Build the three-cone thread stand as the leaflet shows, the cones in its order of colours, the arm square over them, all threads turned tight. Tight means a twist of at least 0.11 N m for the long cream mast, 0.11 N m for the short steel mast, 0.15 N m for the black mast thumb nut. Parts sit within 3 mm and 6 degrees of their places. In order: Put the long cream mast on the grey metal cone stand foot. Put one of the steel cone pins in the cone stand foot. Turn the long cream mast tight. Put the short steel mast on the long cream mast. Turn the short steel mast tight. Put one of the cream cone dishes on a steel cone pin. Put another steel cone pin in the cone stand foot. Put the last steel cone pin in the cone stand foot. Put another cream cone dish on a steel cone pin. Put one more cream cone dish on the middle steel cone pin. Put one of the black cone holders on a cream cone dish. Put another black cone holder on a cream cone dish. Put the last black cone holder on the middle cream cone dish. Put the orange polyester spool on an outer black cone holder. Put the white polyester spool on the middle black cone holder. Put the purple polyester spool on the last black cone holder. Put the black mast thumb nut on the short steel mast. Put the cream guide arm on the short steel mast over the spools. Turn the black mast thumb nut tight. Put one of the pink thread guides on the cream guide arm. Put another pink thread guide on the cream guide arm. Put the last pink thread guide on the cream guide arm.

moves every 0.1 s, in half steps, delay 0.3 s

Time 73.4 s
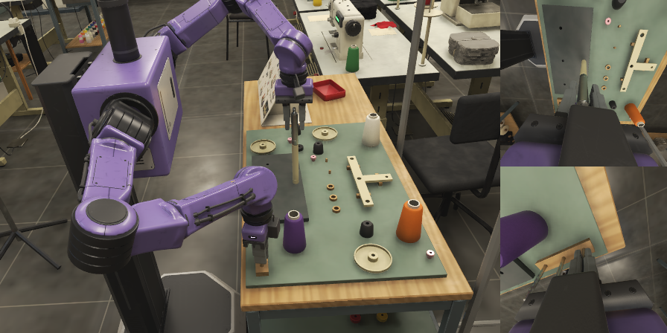C534 R494684423500600500475500403007e440603365 L520642502500600500600500509028e484568576

L500500500500366500500
L500498500500364500500
L500500500500364500500
L500500500500364500500
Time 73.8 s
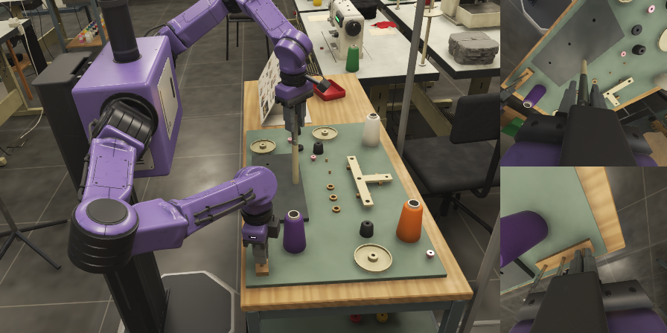C534 R494684423500600500475500403007e440603365 L520642502500600500560500580028e484567575

L500500500500366500500
L500500500500366500500
L498500501500364500500
L498500501500364500500
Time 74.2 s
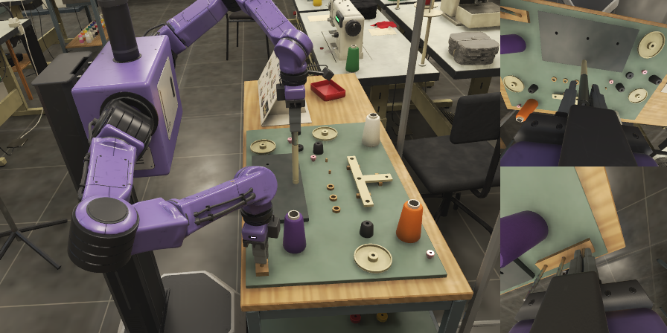C534 R494684423500600500475500403007e440603365 L520642502500600500481500598028e484567575

L500500500500364500500e493488493
L500500500500366500500
L500498500500366500500
L500498500500380500472
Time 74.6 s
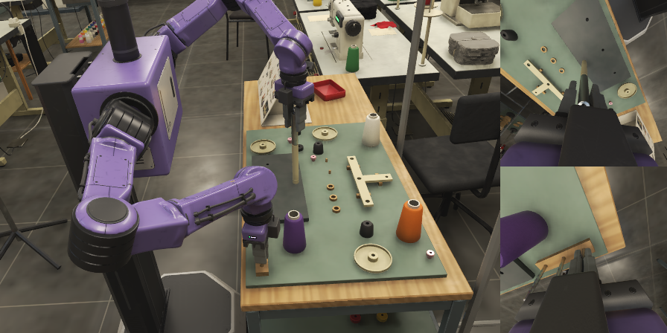C534 R494684423500600500475500403007e440603365 L520642502500600500415500552028e483566575

L500500500500456500500
L500500500500546500500
L500500500500610500500
L500500500500632500500
